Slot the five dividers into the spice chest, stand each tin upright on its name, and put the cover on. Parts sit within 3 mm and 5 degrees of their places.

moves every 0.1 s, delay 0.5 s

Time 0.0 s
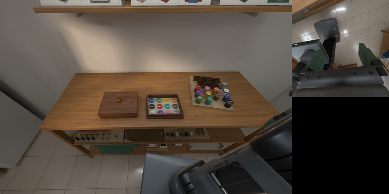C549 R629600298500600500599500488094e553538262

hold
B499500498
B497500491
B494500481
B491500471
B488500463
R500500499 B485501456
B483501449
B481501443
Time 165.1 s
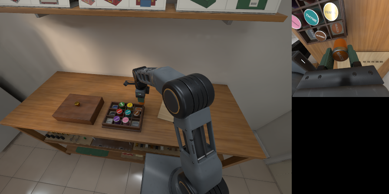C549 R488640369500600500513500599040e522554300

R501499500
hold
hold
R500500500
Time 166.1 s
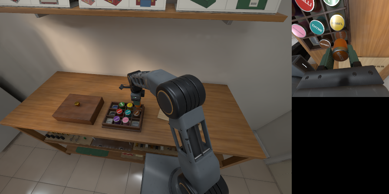C549 R485644368500600500513500599040e521555301

R500517500
R500513500
R500510500500500500510
R500505500500500500508
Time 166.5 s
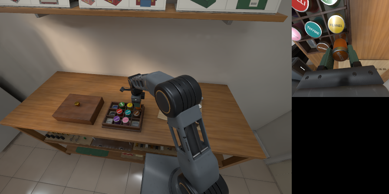C549 R485653369500600500513500599040e519559304

hold
hold
hold
hold
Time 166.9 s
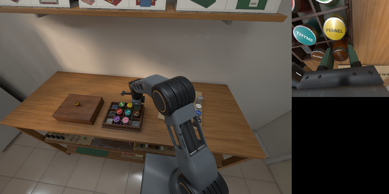C549 R485660369500600500513500599040e518561307

hold
hold
R501488500
R503475499500500500509
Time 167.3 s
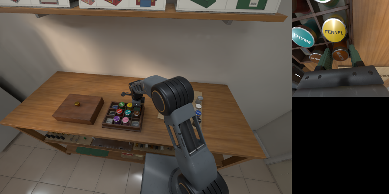C549 R485661369500600500513500599048e518561307

R515468495500502500500
R529469491500504500500
R540477489500509500500
R544486488500514500500
R543493488500517500500
R543496487499519500500
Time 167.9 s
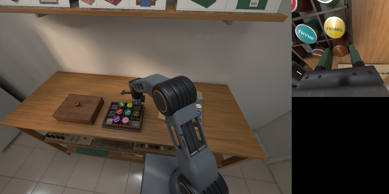C549 R486654368500600500513500599048e521557303

R544498487499519500500
R544500488500518499500
R543501488500518499500
R542501488500518500500
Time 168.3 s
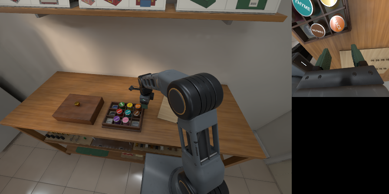C549 R506644363500600501532499595057e531548295

R543501487500519500500
R543501487500518500500
R543501488499518499500
R543501488499518499500
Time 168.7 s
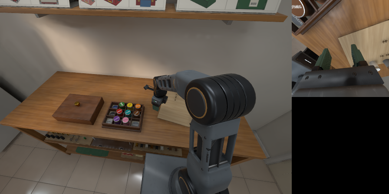C549 R523644358500600501555500584057e538544289

R543501488500518500500
R543501488500518500500
R543502488500518499500
R543503488500518499500
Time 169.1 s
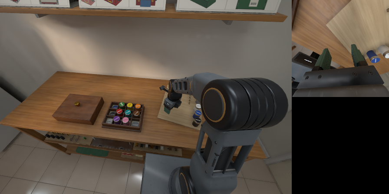C549 R542644353499600501576500565057e544542284

R544507488499515499500
R542513489499510500500
R531518493500505500500
R517519496
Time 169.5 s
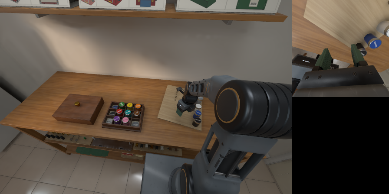C549 R562645347499600500591500541057e549542281

R506512498
R501504500
hold
hold
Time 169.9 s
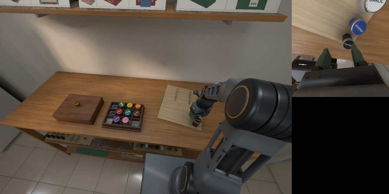C549 R580649342499600500597501522057e556543283

hold
R501507501
R502515502500500499500
R501516502
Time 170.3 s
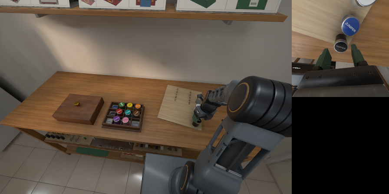C549 R583653341500600500598500522057e557544286

R500513500500500500460
R500510499500500500460
R500508500500500500460
R500505500500500500460
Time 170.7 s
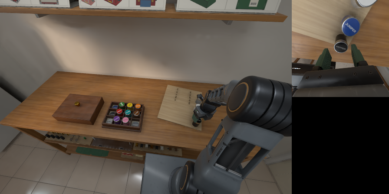C549 R583656342500600500598500522057e558545288

R500501500500500500460
R500500500500500500490
R500500500500500500490
R500500500500500500490
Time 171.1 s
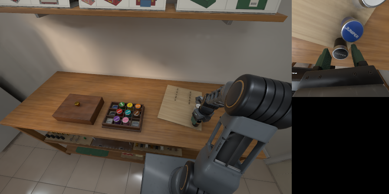C549 R583661342501600500598499522050e559547291

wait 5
R500489500
R499476500
R489467501
R477464503500499500500
R464471505500495500500
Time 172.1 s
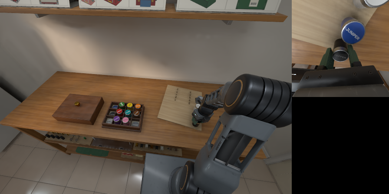C549 R583662342500600500598500522040e559547291

R456480505500492500500
R451487506500489500500
R449492506500487501500
R449495507500485501500
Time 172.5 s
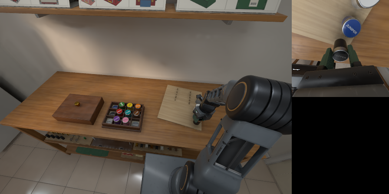C549 R580651342501600500598499522040e554542282

R449496507499485501500
R448497507500485501500
R448498506500485501500
R448498506500485500500
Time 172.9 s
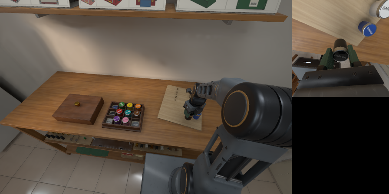C549 R560642345501600500594499535040e547540277

R448498507500485500500
R448498508500485501500
R448498507500485501500
R448498507500485501500
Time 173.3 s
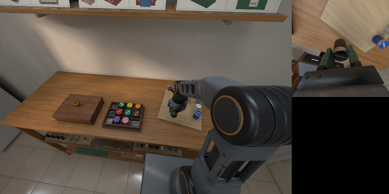C549 R537640347501600500583499555040e542541278

R448498507500485501500
R448498507500485501500
R448498507500485500500
R448498507500486500500
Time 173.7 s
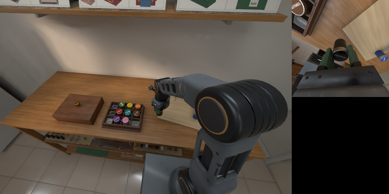C549 R514639350501600500569499573040e535542283

R448498508500485501500
R449498507500485501500
R449498507500486501500
R448499507500486500500
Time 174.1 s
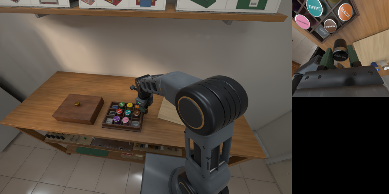C549 R491638353501600500551499586040e526546288

R449500507500487500500
R450504507500491501500
R455509506500495501500
R468515504
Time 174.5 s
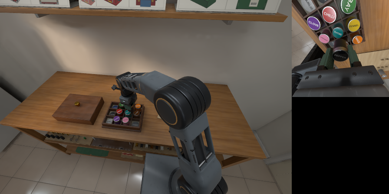C549 R468637356501600500530500595040e514554294

R483518503
R494511502
R499503501
hold
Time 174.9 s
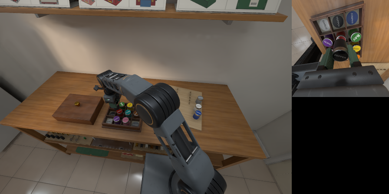C549 R446638359501600500514500599040e501566300

R501500500
hold
hold
hold
